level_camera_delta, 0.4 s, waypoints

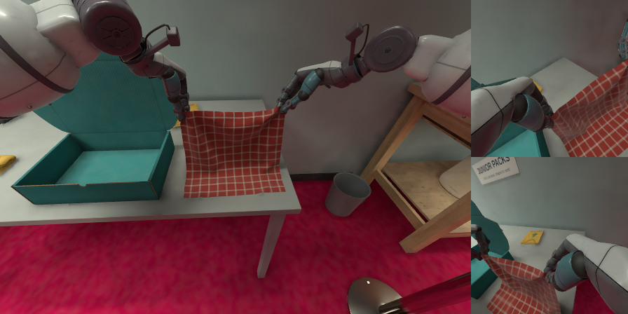R 142 255 498, -61 76 -20, -22 7 97, 0, tips 19 56 151, 30 68 154, 6 67 154. L -148 256 468, 13 99 -7, -6 -6 -100, 0, tips 17 -51 154, 27 -64 155, 6 -61 155. Base. Head -5 42. Camera 490, 0 67 74, 100 0 0

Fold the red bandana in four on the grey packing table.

R497529536500501500500t505519492i500483493m501493496 L496528535500500500500t508468487i502520491m501510495 B500500500 E499499
